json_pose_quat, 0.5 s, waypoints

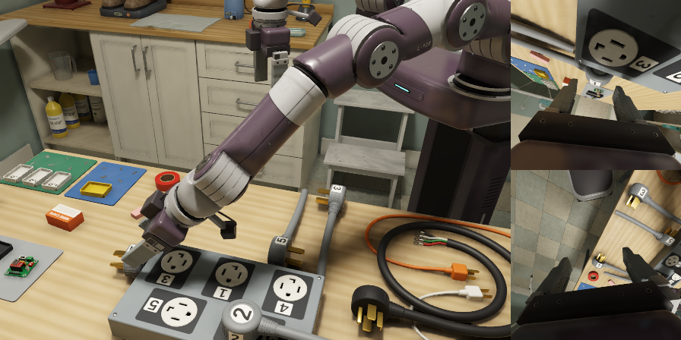R 413 -25 243, 0 0 -100, 0 100 0, 94. L 724 191 79, 56 -40 -72, 48 87 -11, 66. Camera 716 772 578, -27 -80 -54, -95 32 0
{"right": {"position": [0.413, -0.025, 0.243], "rotation": [0.001, 0.000, -1.000, 0.001], "gripper": 0.094}, "left": {"position": [0.724, 0.191, 0.079], "rotation": [0.345, 0.209, 0.904, -0.143], "gripper": 0.066}}

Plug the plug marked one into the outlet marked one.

{"right": {"position": [0.413, -0.025, 0.242], "rotation": [0.002, 0.000, -1.000, 0.001]}, "left": {"position": [0.736, 0.185, 0.052], "rotation": [0.343, 0.210, 0.904, -0.141]}}
